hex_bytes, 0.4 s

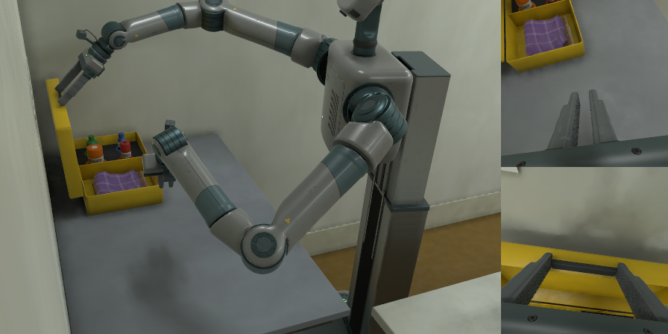R -583 701 1661, -67 70 -26, -36 0 93, 100. L -210 825 1343, -15 79 60, 97 0 24, 16. Base. Camera 1045, 2 49 87, 100 -4 0

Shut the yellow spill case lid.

7137FE70680780B803428800800800800800800E0B800800800
